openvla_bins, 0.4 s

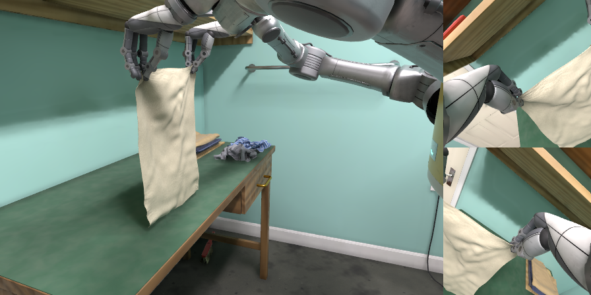R -84 -223 821, -31 89 34, -89 -40 23, 0, tips 18 48 133, 27 54 136, 6 50 135, -11 51 131. L -167 -159 623, -30 88 36, 86 41 -29, 0, tips 18 -45 134, 26 -56 136, 7 -53 136, -11 -51 131. Base. Camera 1171, -1 -97 -25

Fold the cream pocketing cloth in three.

145 142 125 126 130 120 1 128 128 128 128 128 128 128 128 128 128 128 128 145 142 125 125 130 119 0 128 128 128 128 128 128 128 128 128 128 128 128 128 128 128
